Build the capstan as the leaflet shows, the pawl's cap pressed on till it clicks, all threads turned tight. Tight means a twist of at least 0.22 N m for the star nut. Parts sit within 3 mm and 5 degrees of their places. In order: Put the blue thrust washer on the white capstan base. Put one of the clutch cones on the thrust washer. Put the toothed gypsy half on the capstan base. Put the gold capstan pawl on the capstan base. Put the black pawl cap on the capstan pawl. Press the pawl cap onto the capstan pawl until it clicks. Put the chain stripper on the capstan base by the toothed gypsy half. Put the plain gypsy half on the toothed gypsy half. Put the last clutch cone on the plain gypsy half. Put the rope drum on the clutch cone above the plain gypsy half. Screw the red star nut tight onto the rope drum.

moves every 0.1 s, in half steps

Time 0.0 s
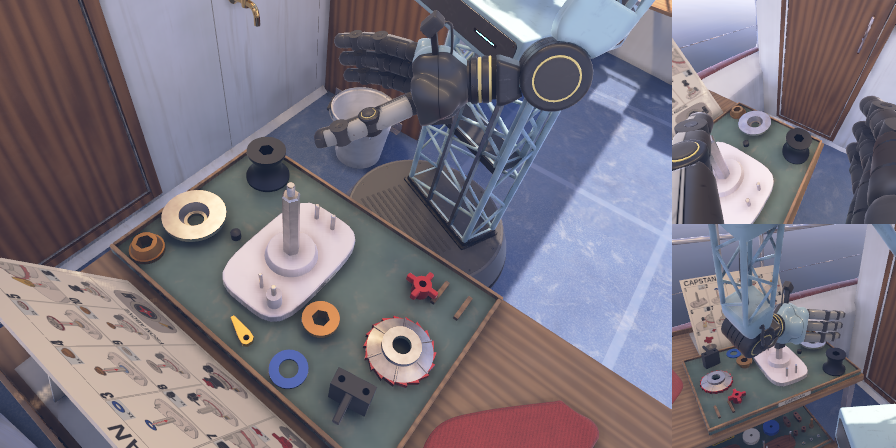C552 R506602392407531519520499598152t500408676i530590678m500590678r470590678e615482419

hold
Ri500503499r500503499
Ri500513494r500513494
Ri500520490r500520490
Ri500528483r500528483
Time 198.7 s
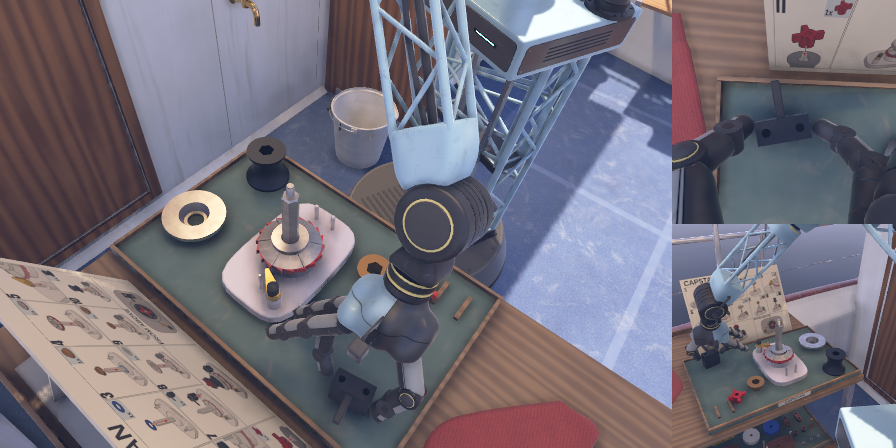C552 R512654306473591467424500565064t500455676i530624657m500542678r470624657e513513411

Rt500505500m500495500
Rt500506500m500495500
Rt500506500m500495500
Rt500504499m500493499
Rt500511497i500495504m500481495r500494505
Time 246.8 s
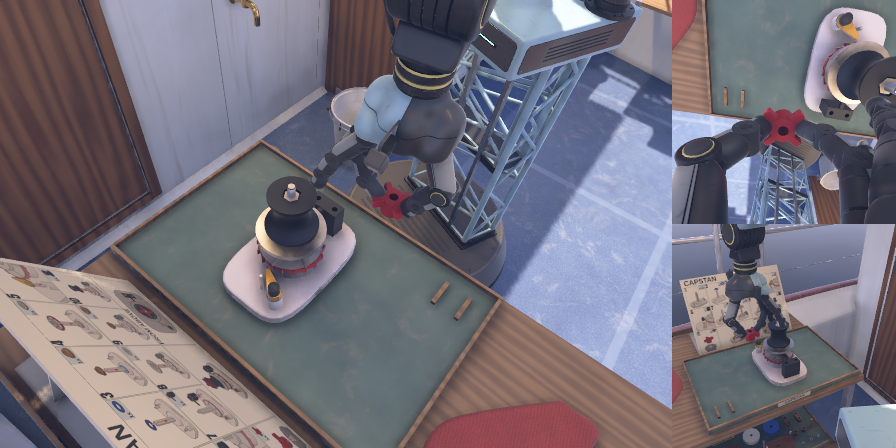C552 R521611353499600500415500552023t500475675i530595676m500521677r470599675e564469432

R448474513501460498500i500499500r500497501
R442484514498460499500
R439492514498462499500r500496501
R437498515500462500500
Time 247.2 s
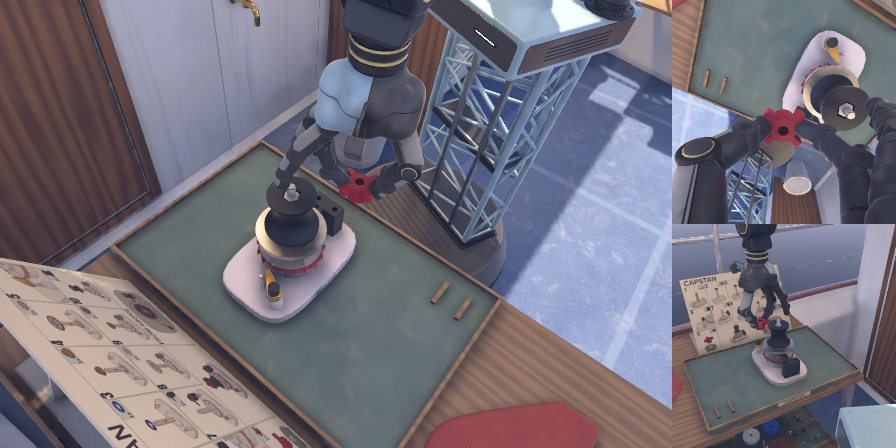C552 R509608356500600500404500526023t500475675i530594676m500521677r470595676e557469435

R431500516500460500500
R425500517500460500500
R419500519500462500500
R423500520500468500500
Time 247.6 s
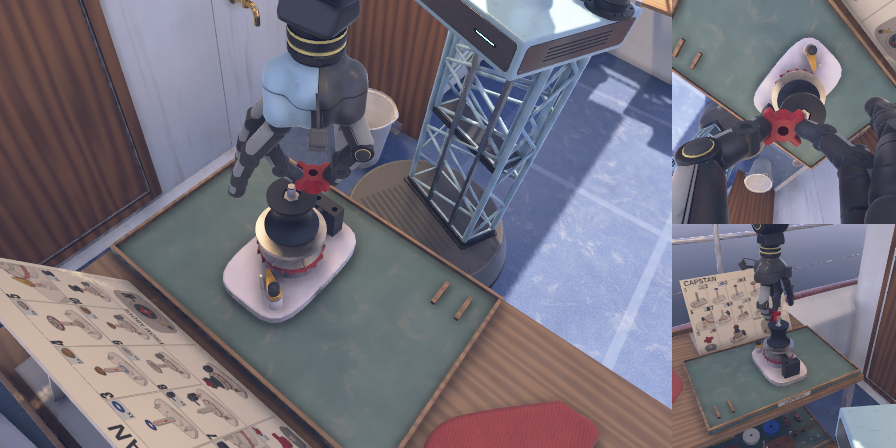C552 R493608360500600500400500499023t500475675i530595676m500521677r470594676e548471436

R434500515500476500500
R459498511499486502500
hold
hold
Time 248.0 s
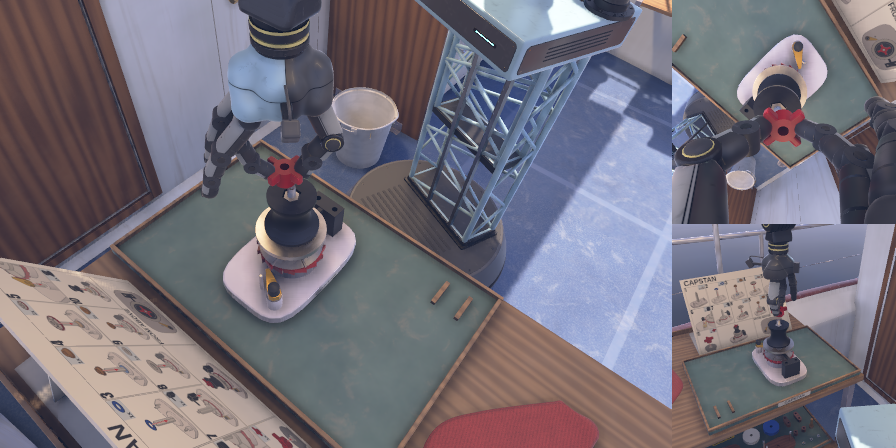C552 R486608361500600500401500490023t500475675i530595676m500521677r470594676e543472436

hold
R508504503500498500500
R515510506500496500500
R514512505500496500500
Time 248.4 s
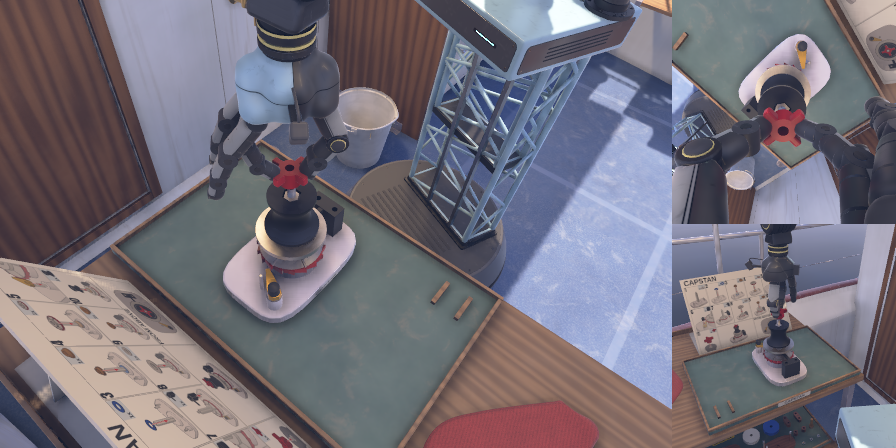C552 R488609362500600500401500488023t500475675i530595676m500521677r470594676e544472437

R506514502
R500514500
R500514500
R500510500
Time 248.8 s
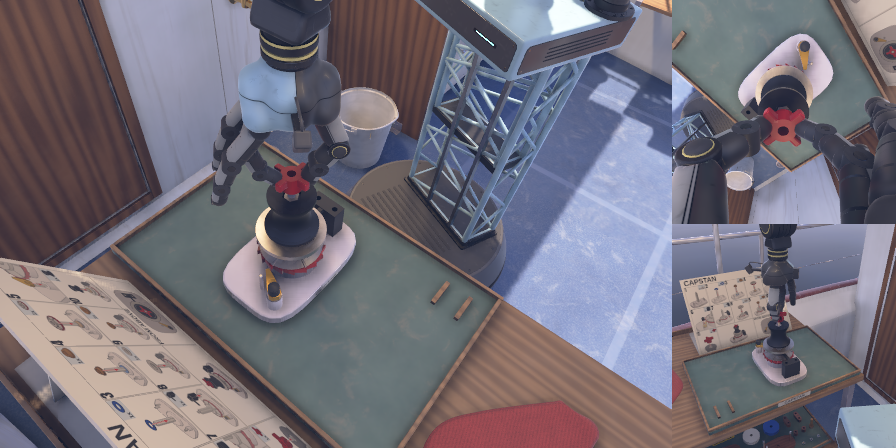C552 R489612362500600500401500488023t500475675i530595676m500521677r470594676e543473436

R501510503
hold
hold
hold
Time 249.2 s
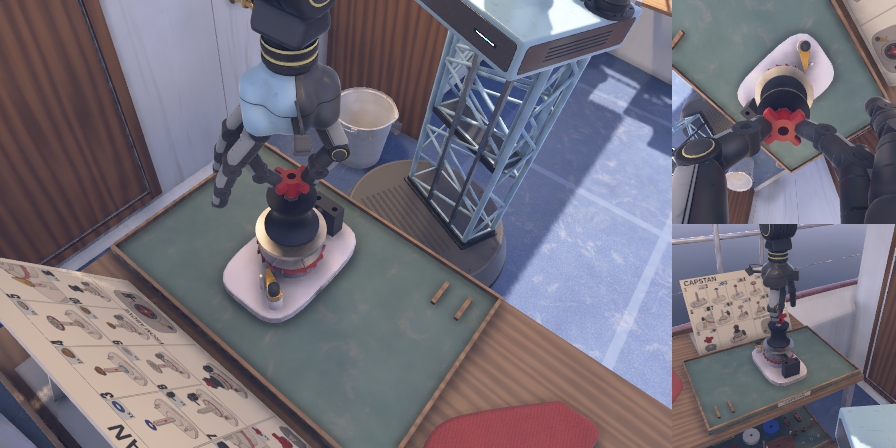C552 R489613362500600500401500488023t500475675i530595676m500521677r470594676e543473435

R501500498
hold
R501502498
R501504498
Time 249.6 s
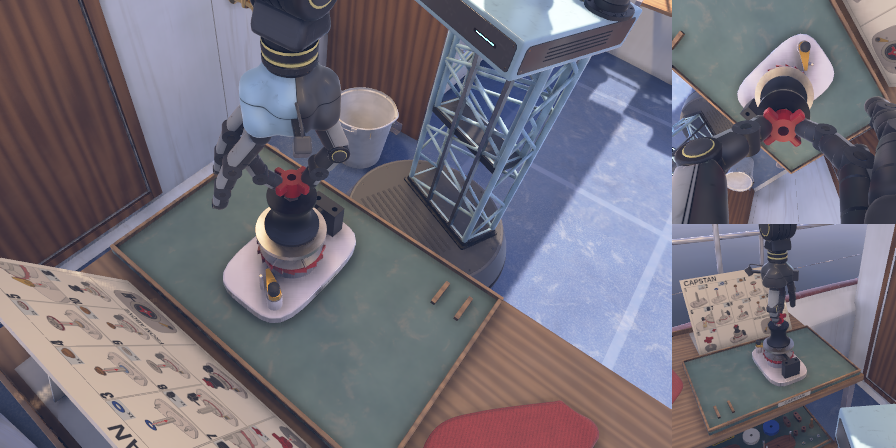C552 R489614362500600500401500488023t500475675i530595676m500521677r470594676e543473435

R500506500
R500506500
hold
hold
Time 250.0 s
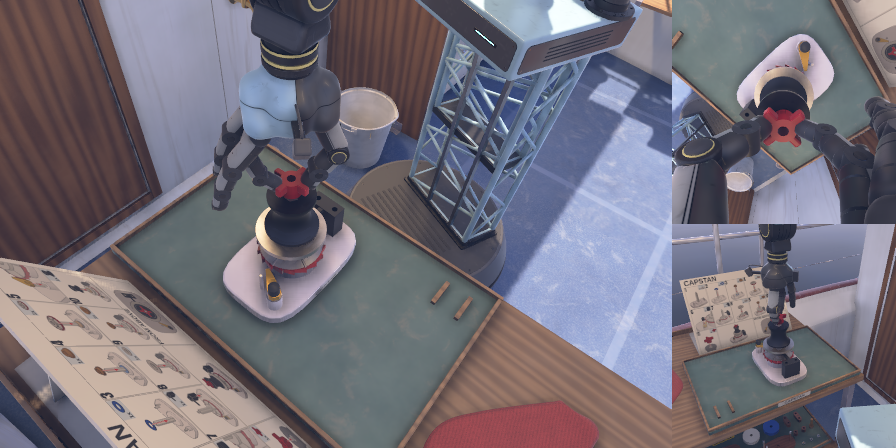C552 R488614362499600500401499488023t500475675i530595676m500521677r470594676e543473434

R502504501501540498500
R502504501501578498500
R502504501500600500500
R503504502500602500500
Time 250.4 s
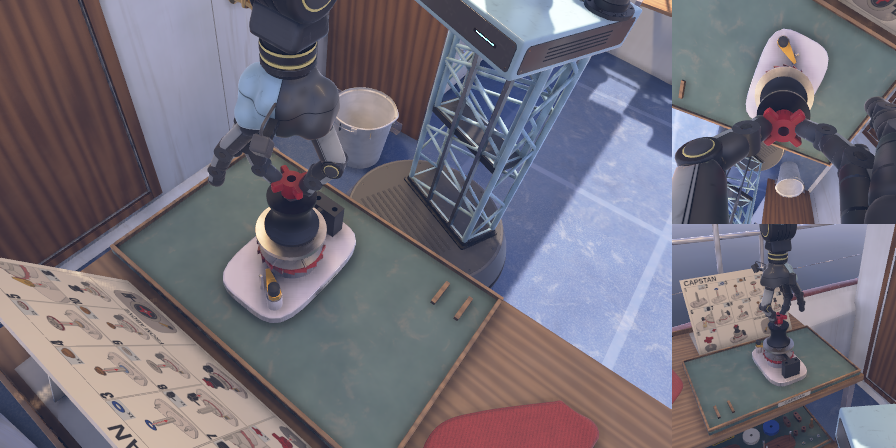C552 R488614362500600500408500539023t500475675i530595676m500522677r470594676e546474432

R505504503500602500500
R505504503503600499500
R505504503503602499500
R508504503501602498500
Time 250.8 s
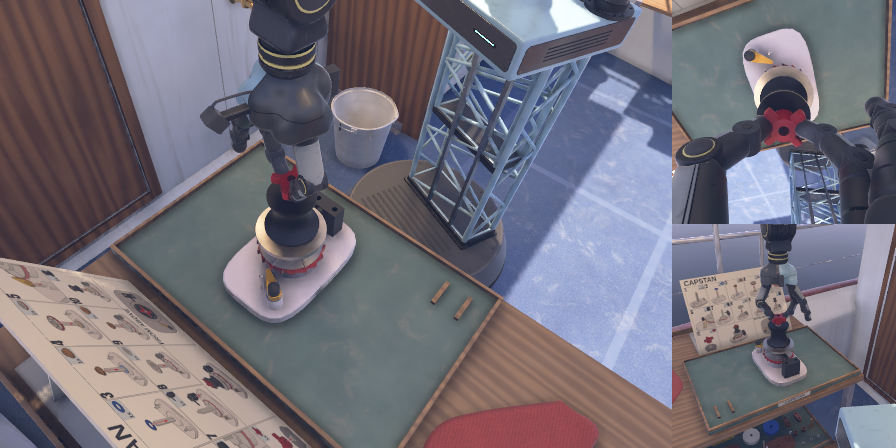C552 R488614362500600500456500590023t500475675i530595676m500522677r470594676e553475427

R508504503500590500500
R509504501500554500500
hold
hold
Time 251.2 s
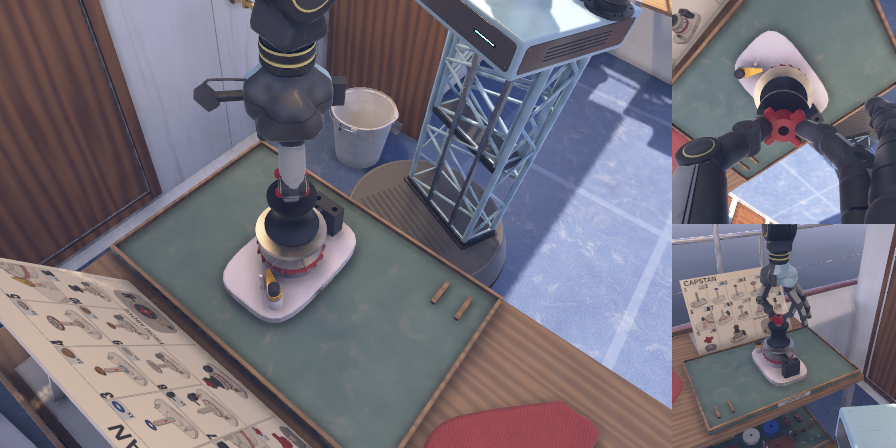C552 R488614362500600500488500599023t500475675i530595676m500521677r470594676e557475425

R503502499500494500500t500514495m500477491
R500500500500488500500t500507498m500489497
R500500500t500499500m500499500
R498500499501496498500m500501500
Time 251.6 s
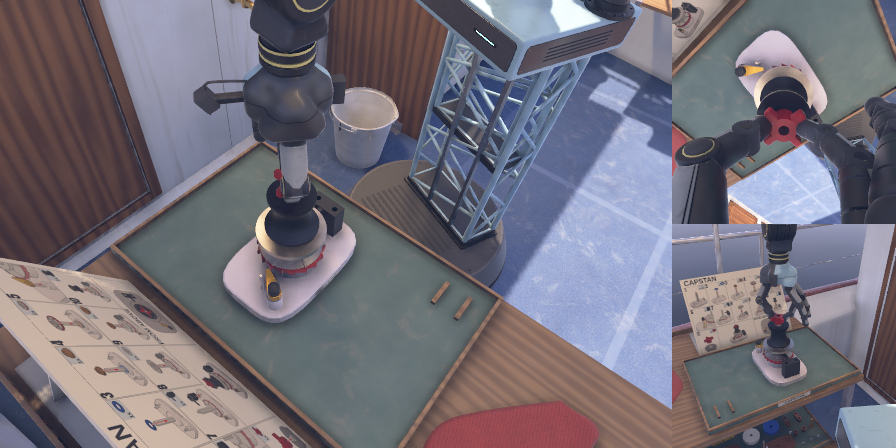C552 R488614362500600500482500598026t500474675i530595676m500523678r470594676e556475425

R497500501500498500500t500499500
R493500500500498500500t500499500
R489500502500498500500t500498500i500502499m500501500r500502499
R481500504500496500500t500493500i500507497m500506500r500507497
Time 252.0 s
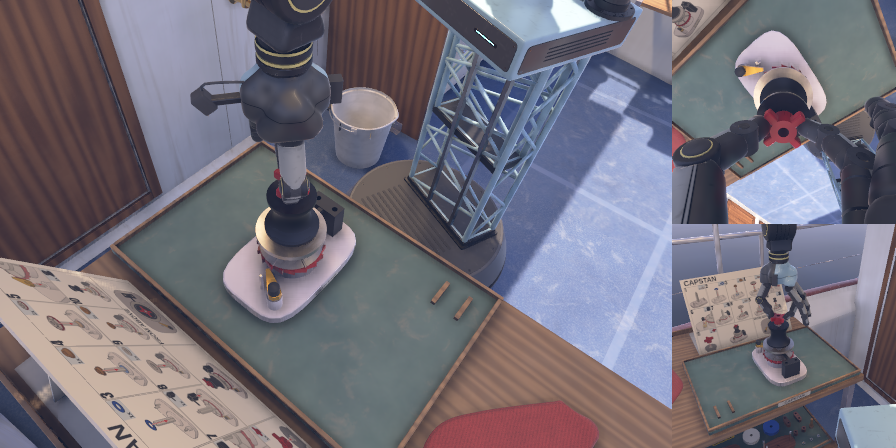C552 R487614362500600500481500598030t500472675i530596676m500526678r470595676e555476424

R468500512500488500500t500488500i500516491m500511499r500518490
R456500521500480500500t500484500i500517490m500514499r500520489
R451500532498478499500t500486500i500516490m500512500r500516490
R461500539498476499500t500489500i500514490m500505501r500512491
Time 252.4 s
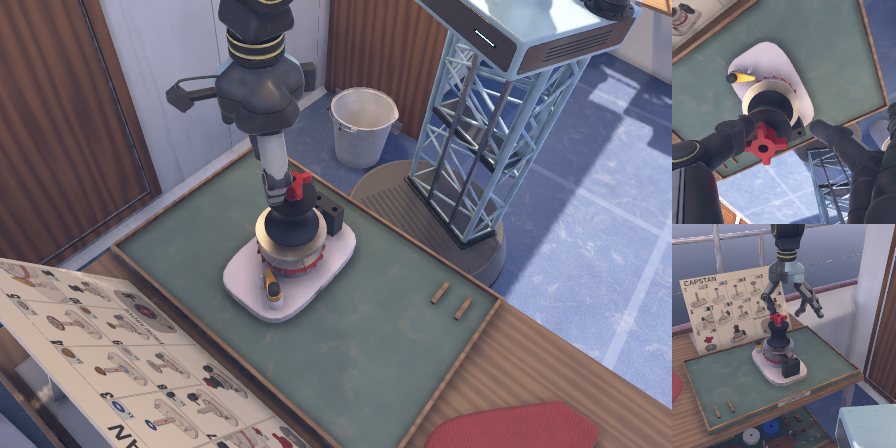C552 R479614367501600500468500595063t500454676i530615665m500541678r470616664e550476426

R476500546499476502500i500511492m500500501r500509493
R490500546499476502500t500499500i500507494r500507494
R508500542500476500500t500503500m500498500
R520500535500476500500t500505500i500502498
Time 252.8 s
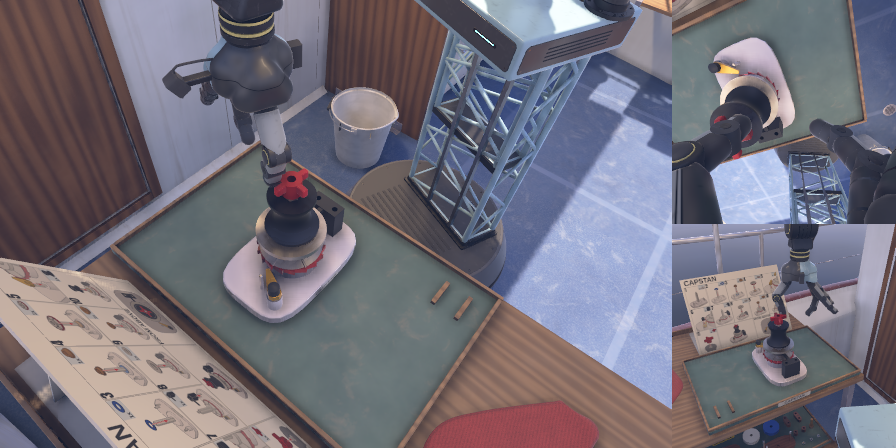C552 R477614375500600499453500588063t500453675i530624658m500539678r470621660e547473432

R538502526501474498500t500505500
R546500510500472500500t500503500r500503497
R544500492502474501500r500503497
R542500478502474501500r500503497
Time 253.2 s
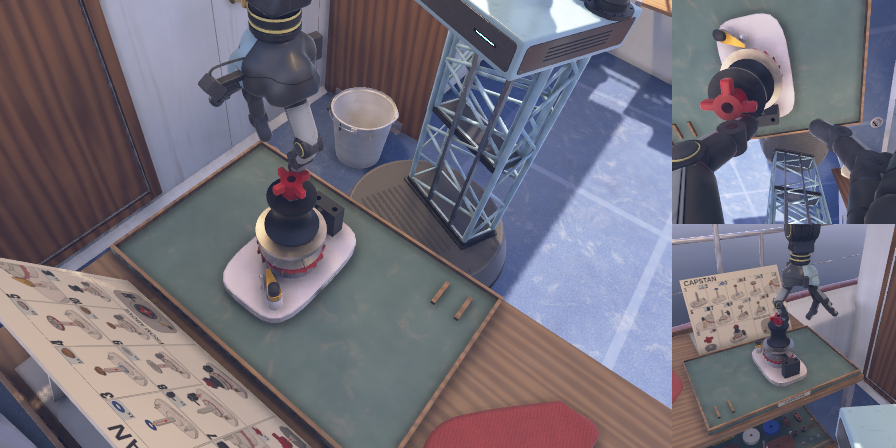C552 R485614377500600500438500578056t500459675i530624657m500539678r470619662e550470436

R535500463501474498500t500499501r500503497
R524502454501474498500r500506494
R506502446500476500500t500498501
R494502445500476500500
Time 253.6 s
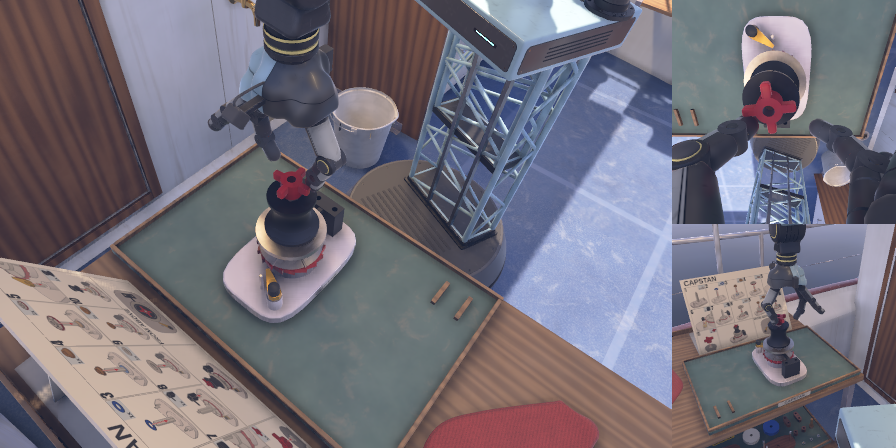C552 R489614367500600500425500566057t500459676i530624657m500539678r470618662e551472433

R477500448500476500500t500498501
R465500456498476499500
R454500468498476499500
R449500482497478501500
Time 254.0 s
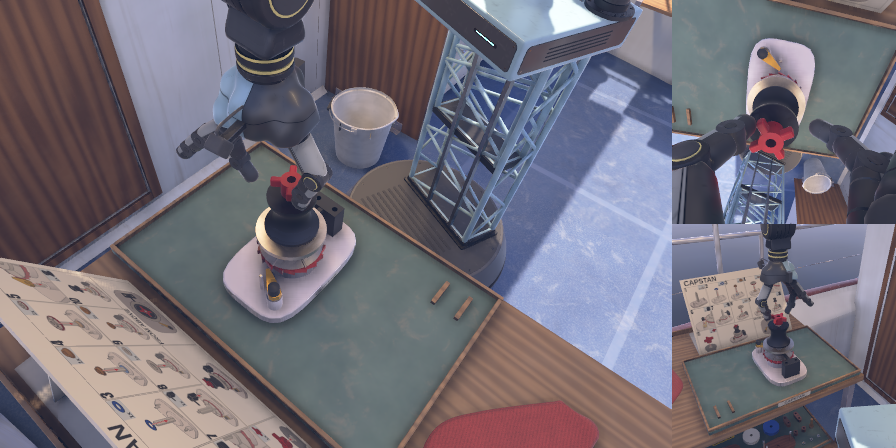C552 R481614359500600501414500551059t500456677i530624657m500539678r470619662e545477428

R448500498497478501500t500501499
R452500510499476502500
R460500526500476500500t500502499
R472500534500476500500t500503499
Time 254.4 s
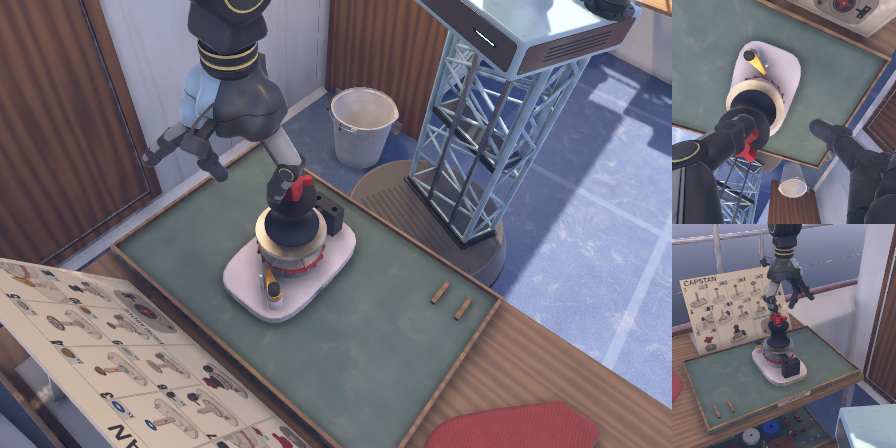C552 R473615362500600500407500536060t500456676i530624657m500539678r470619662e539479429

R487500540500476500500t500504499
R503500541500476500500
R521500536500476500500t500503500
R534500528500474500500
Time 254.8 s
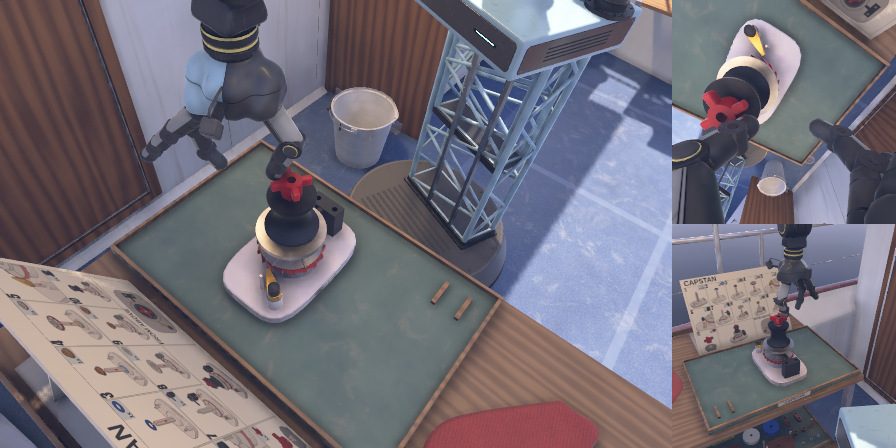C552 R474615369500600500402500519055t500461675i530624657m500539678r470619662e538476434

R543500515500474500500
R548500501500476500500t500498500
R550500483500476500500
R543500469500476500500t500496501
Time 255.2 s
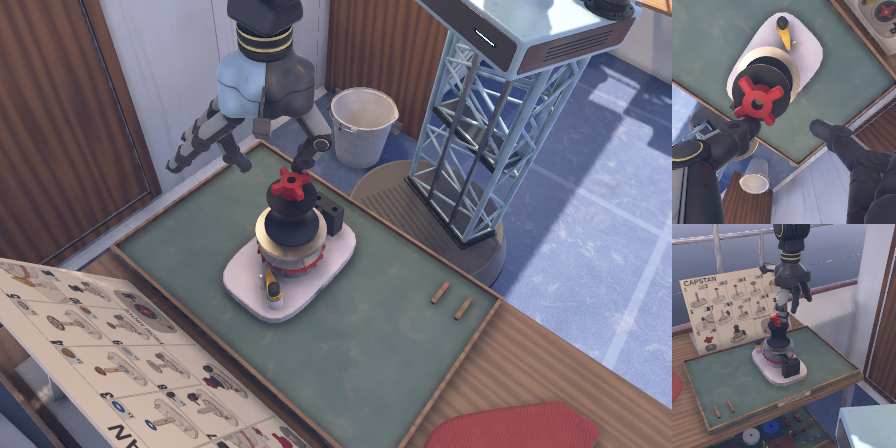C552 R483615369500600500400500502054t500462675i530624657m500539678r470619662e541473437

R533500455500476500500t500495501
R522502447500476500500
R507500444500476500500t500496500
R493500447500476500500
